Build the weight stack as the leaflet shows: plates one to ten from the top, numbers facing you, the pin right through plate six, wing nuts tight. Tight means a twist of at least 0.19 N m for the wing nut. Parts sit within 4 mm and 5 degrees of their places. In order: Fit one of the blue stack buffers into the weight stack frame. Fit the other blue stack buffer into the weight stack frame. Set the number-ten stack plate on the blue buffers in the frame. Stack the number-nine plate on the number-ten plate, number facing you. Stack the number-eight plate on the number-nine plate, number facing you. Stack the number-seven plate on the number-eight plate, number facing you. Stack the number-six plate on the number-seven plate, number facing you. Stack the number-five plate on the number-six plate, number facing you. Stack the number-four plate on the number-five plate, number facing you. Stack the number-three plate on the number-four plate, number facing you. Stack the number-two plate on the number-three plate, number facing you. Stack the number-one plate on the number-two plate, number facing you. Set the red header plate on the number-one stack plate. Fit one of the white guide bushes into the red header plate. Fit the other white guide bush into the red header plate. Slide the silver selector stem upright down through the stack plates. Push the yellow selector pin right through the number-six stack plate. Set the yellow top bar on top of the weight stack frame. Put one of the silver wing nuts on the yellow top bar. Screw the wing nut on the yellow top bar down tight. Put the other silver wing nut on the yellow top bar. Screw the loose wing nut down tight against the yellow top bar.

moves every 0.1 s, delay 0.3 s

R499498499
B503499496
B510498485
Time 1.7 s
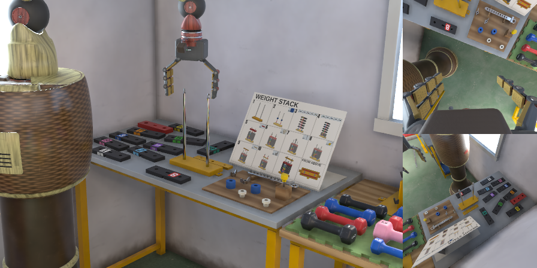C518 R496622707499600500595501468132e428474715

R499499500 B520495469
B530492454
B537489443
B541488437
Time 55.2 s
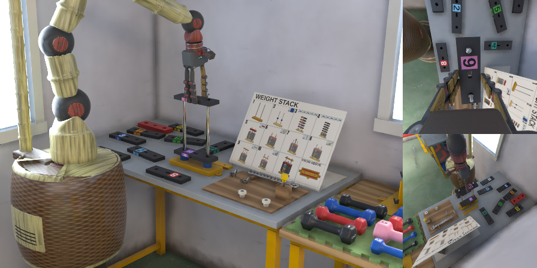C518 R502647799507600507567490574056e410535753

R499552500
R499551499
R499551500501499500500
R499543500
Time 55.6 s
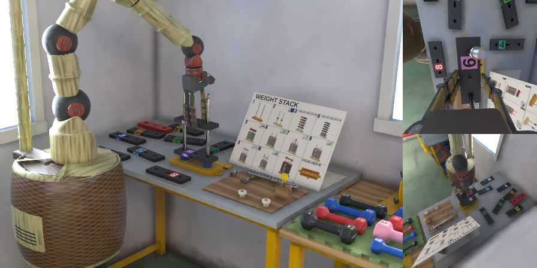C518 R502670799507600507567491574056e419539757

R499533500
R499520500
R499511500e508510505
R499502500
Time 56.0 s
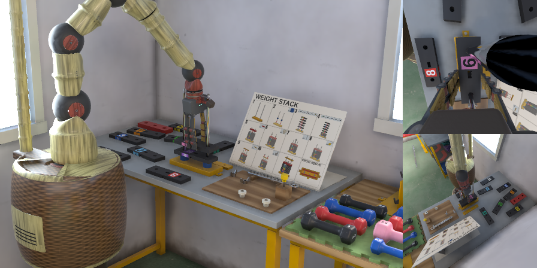C518 R502691799506600506567491574056e431545763

hold
hold
R499500500500500499511
R499499500
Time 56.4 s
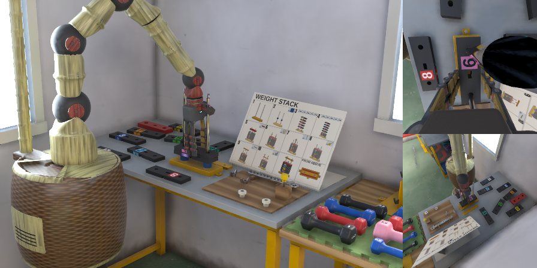C518 R502696799506600506566491574055e435549765

hold
R499499500501500499500
hold
hold
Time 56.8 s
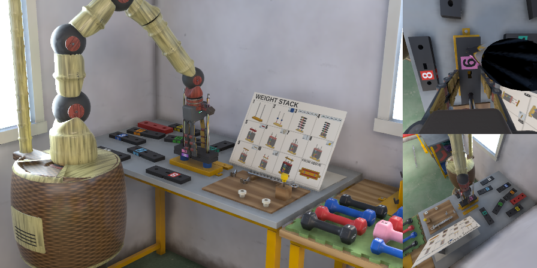C518 R502696799506600506567492574055e435549765

hold
hold
hold
hold
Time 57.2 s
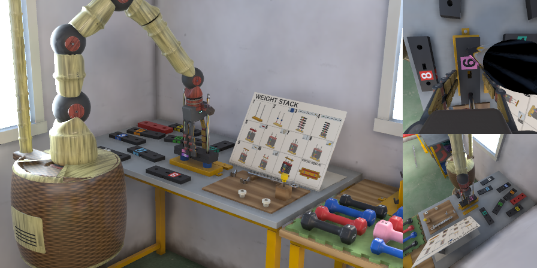C518 R502696799507600506566491574067e434549765

hold
R499498499
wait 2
R499499499
R499497499500500500503
R498489499
R497479498
R492476491
R483480481
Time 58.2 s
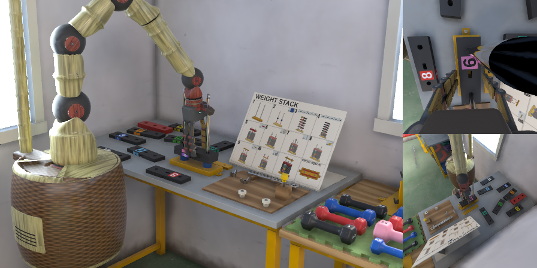C518 R502696799507600506566491574067e434549764

R474488471
R466496463
R460508463
R458517467500499501500
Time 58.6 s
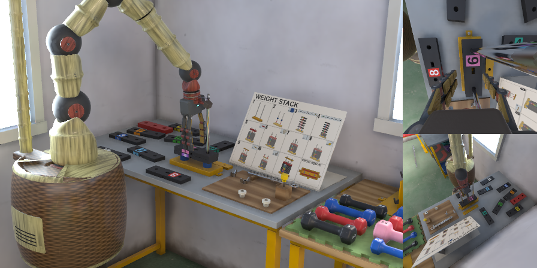C518 R499688796507600507566490574070e427545760

R463527475
R472532482499499501500
R484530490
R493523495
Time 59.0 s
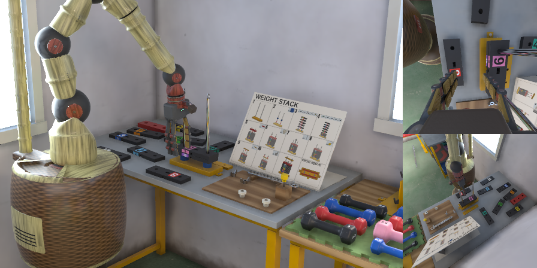C518 R484691782507599507566490574070e416542753

R498512498
hold
hold
hold
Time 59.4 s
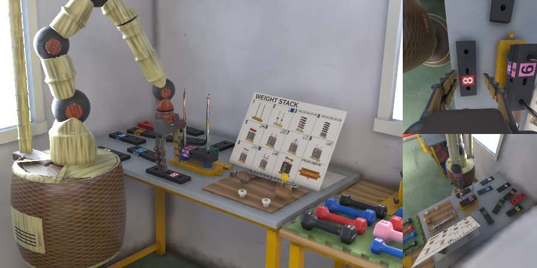C518 R476703777506600507566491575070e420545754

R499506497
R499513495
R499517496
R500515498
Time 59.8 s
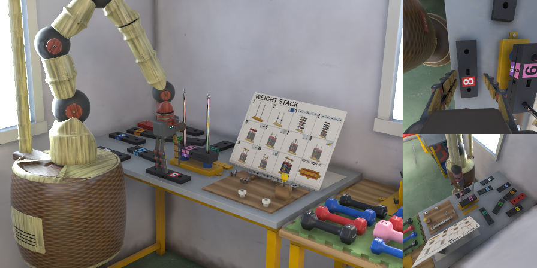C518 R476704777506600507566491575070e420546754

R499510499
hold
hold
hold
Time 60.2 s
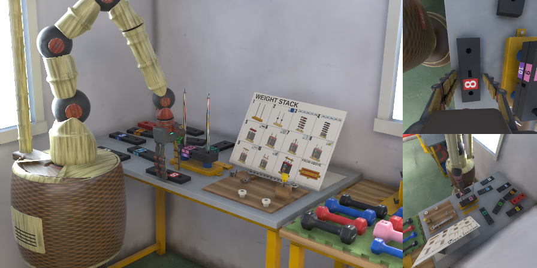C518 R476710776506600507566491575070e426549756

R500498500501500500460
R500499500501500500460
R500499499500500500460
hold
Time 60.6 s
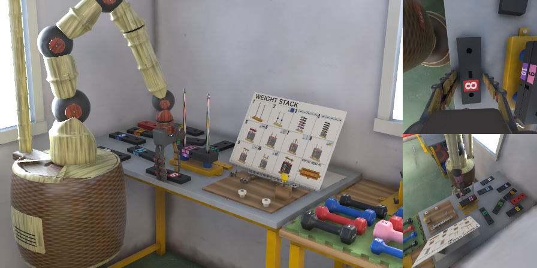C518 R475711776506600507566491575070e426549756

hold
R499498500500500500460
R499498500500500500460
R499499499500500500460
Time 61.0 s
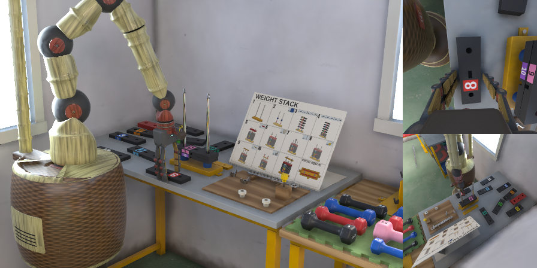C518 R476711776506600507566491575068e426549756

R499499499500500500490
R499499499500500500490
R499499499500500500490
hold
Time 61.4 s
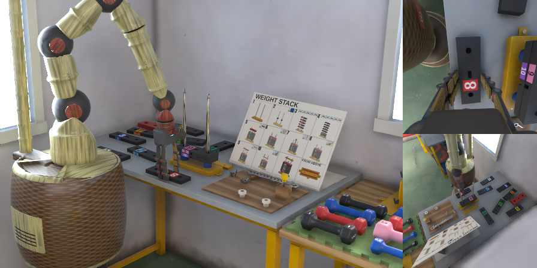C518 R476711776506600507566491575056e426549756

R499493499
R499483499
R499469501501502500500
R499459504501505499500
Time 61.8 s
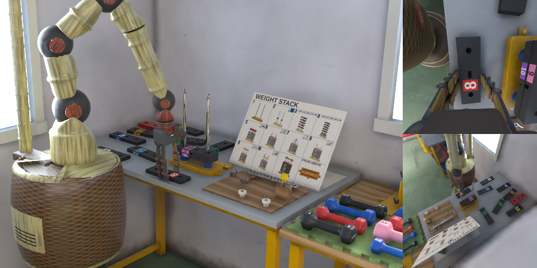C518 R476711776506600507566491575056e426549756

R496450509500513499500
R494445517500522500500
R492441522501529500500
R491440525501532500500
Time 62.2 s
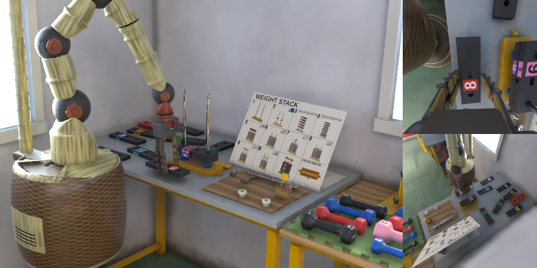C518 R475703776506600507568491573056e418545753

R491438525501533500500
R491437526501534500500
R491437526502535500500
R491437526502535500500
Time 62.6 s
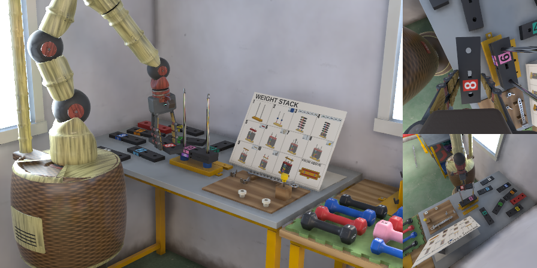C518 R472681784509600503590491543056e401538748

R490437526502534500500
R490437526501534500500
R492439525502534500500
R496443522502534500500
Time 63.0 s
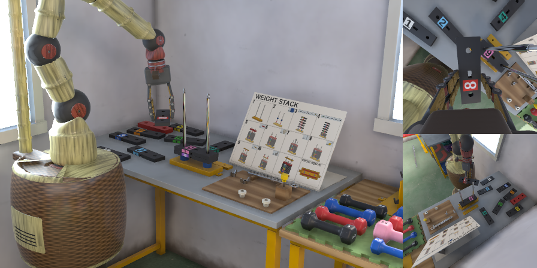C518 R468658794509600498599491496056e390535742

R502451518502534500500
R509459514501535500500
R516470510501535500500
R521478506501534500500
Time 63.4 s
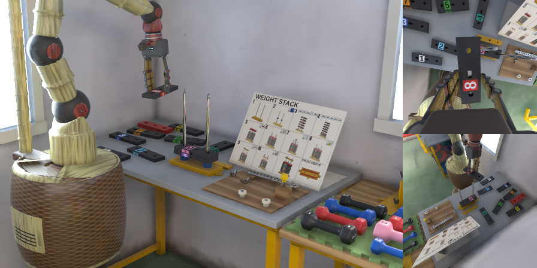C518 R465635804508600494586490450056e388533739

R524484502501534499500
R525488499501534499500
R525493497500534499500
R525498495500533499500
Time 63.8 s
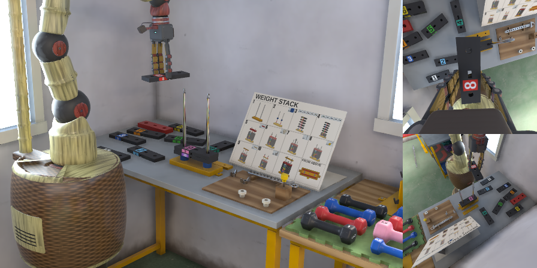C518 R471624809504600492552491415056e394532744

R526501494500533499500
R525503493501534499500
R525503493500534499500
R524504493500534499500
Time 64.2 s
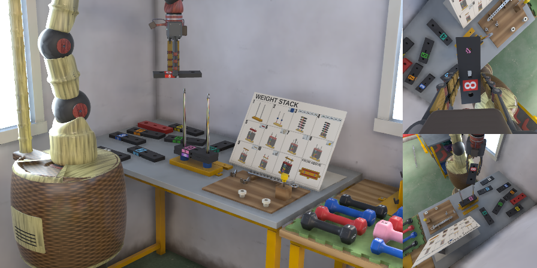C518 R481622808499600490506491401056e401532751

R523504494500531499500
R519504495500527499500
R514506496500520499500
R507511498500511499500
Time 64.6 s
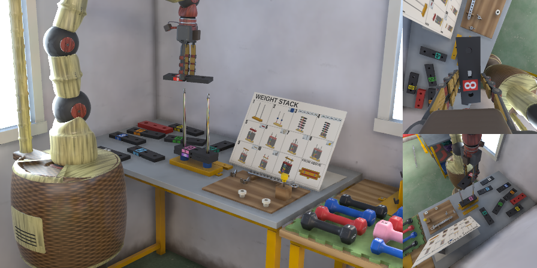C518 R492625805495600492459491409056e409533755

R501511498
hold
hold
R499494500
